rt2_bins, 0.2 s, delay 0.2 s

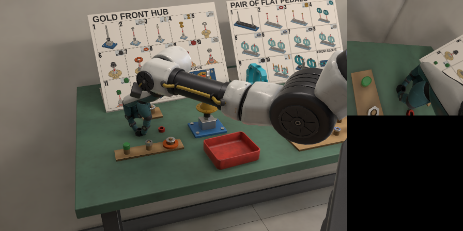R 607 -326 14, 0 0 -100, 99 -11 1, 6, tips 15 32 124, 15 61 125, 7 45 63, -10 43 57, -22 42 52. Base. Camera 164 245 458, 44 -75 -50, -87 -49 -4

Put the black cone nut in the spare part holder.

0 128 128 141 130 129 126 194 128 121 128 128 136 128 128 128 130 128 128 130 128 127 129 128 128 128
